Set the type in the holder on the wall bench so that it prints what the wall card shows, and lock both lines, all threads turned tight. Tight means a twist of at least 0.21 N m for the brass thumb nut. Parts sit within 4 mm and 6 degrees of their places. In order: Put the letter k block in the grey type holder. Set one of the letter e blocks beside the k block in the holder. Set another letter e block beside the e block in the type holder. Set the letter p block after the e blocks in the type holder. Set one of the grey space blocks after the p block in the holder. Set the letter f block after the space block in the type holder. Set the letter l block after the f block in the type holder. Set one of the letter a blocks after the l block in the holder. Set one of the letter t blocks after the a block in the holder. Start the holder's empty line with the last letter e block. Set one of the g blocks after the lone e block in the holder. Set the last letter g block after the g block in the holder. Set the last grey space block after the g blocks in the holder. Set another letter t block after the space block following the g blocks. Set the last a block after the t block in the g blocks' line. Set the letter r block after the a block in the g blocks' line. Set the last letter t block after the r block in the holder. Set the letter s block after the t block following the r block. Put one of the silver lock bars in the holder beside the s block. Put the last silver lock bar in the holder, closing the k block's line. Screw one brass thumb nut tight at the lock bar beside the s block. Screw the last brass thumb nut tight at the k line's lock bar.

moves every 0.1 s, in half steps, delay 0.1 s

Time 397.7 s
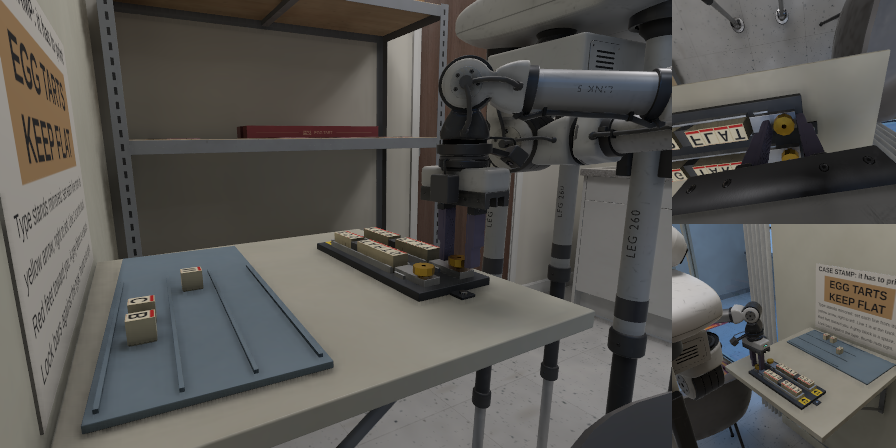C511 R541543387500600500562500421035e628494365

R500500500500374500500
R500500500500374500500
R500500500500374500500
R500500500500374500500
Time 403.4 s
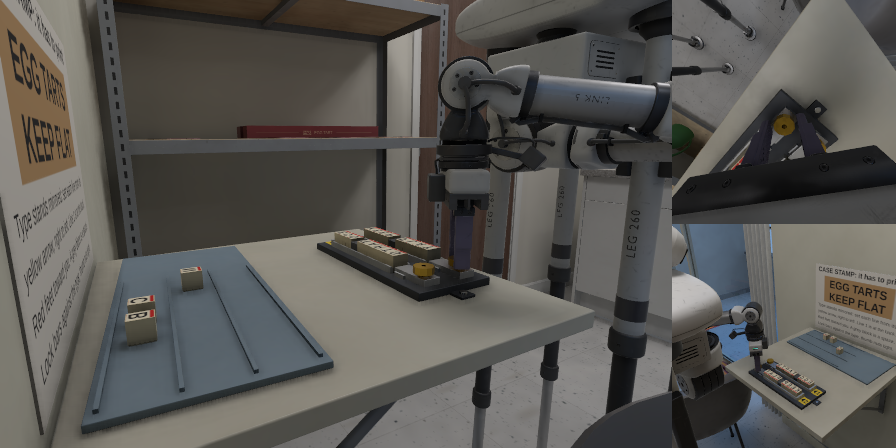C511 R541544387501600500485500401035e626502364

R500500500500470500500
R500500500500438500500
R500500500500406500500
R500500500500388500500
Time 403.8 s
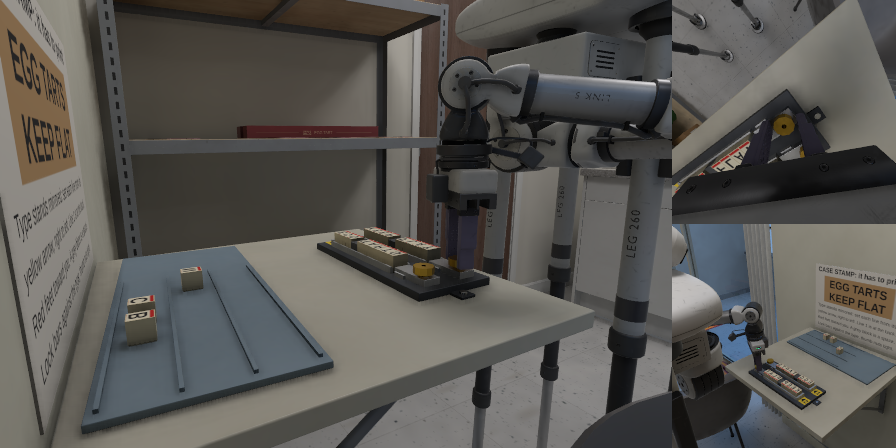C511 R541544387500600500514500401035e626500365

R500500500500376500500
R500500500500374500500
R500500500500374500500
R500500500500376500500
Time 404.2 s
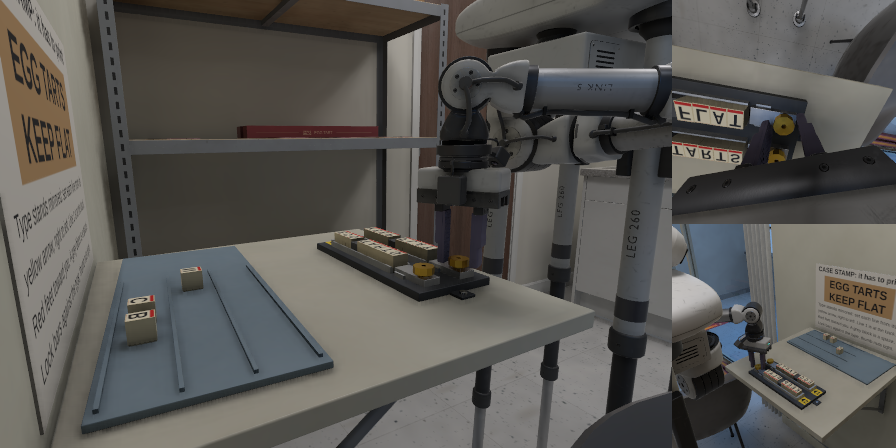C511 R541544387501600500584500446035e628494366

R500500500500376500500
R500500500500374500500
R500498500500374500500
R500498500500374500500
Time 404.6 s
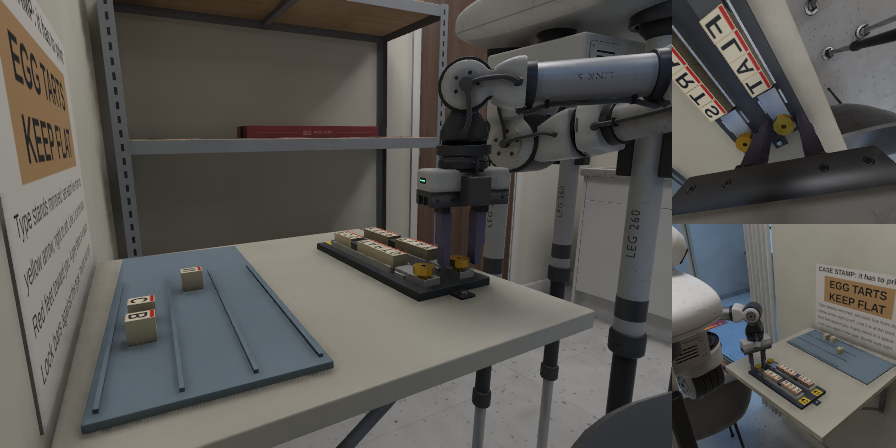C511 R541544387501600500595499531035e628486367

R500500500500374500500
R500500500500374500500
R500500500499376502500
R500500500500376500500e504480507
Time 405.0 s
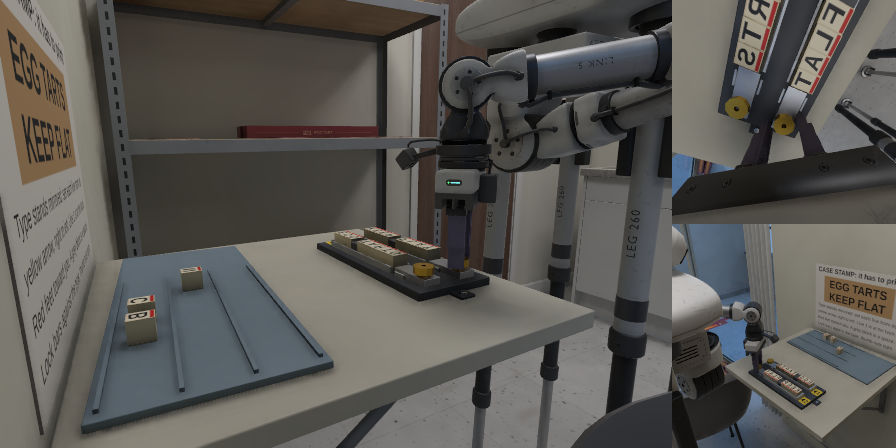C511 R541543387501600500535499594035e628477370

R500500500500374500500e501490504
R500500500500374500500e500502500
R500500500500374500500e502498501
R500500500500376500500e501506498
